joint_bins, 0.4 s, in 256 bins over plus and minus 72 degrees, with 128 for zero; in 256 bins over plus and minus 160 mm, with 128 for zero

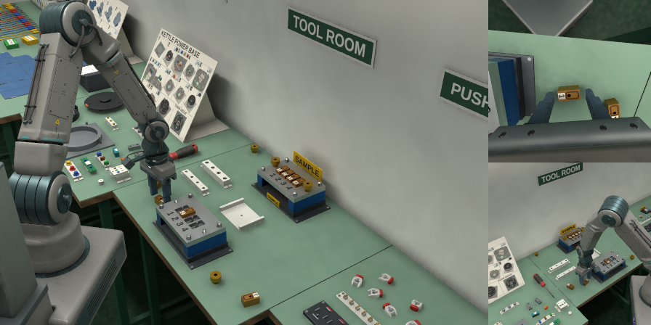R joints -2 33 -27 130 37 25 -19, 413 -137 31, 0 0 -100, 59 81 0, 54. Torso joints 512. Base. Camera -789 -606 943, 83 15 -53, 18 -98 0

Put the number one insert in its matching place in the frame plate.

129 129 129 128 129 127 127 124 128 128 128 128
